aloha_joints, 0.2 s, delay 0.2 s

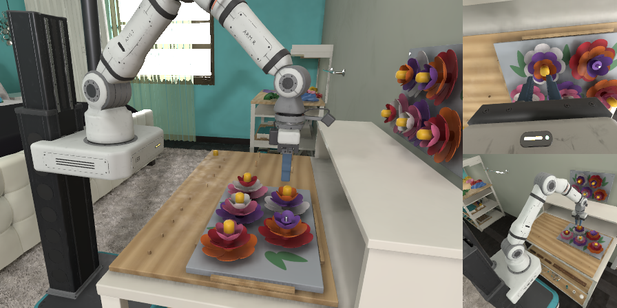R joints 16 38 94 2 45 -16, 674 -156 879, 0 1 -100, -2 -100 -1, 25. Torso joints 488. Base. Camera 647 -823 1148, -16 94 -32, 99 17 1
[0.276, 0.663, 1.640, 0.033, 0.791, -0.274, 0.23, 0.488, 0.000, 0.000, 0.000]

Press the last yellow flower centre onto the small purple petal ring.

[0.143, 0.510, 1.891, 0.020, 0.696, -0.134, 0.26, 0.488, 0.000, 0.000, 0.000]
